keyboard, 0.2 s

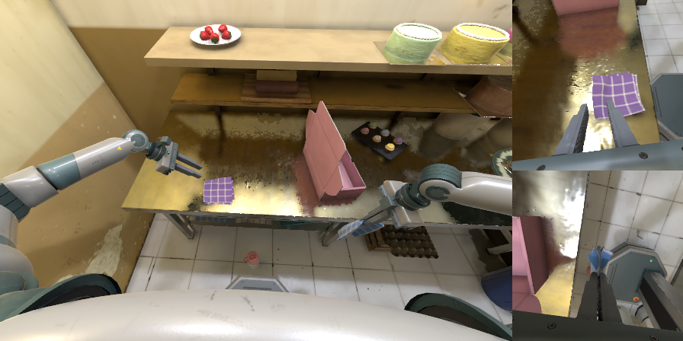R 379 628 233, -18 98 0, 0 0 -100, 3. L -247 657 465, 62 78 8, 13 0 -99, 34. Base. Head 3 54. Camera 761, 0 81 58, 100 0 0

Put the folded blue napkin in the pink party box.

R> d3 r1 w19 q1 l1 z3 L> a1 f9 w1
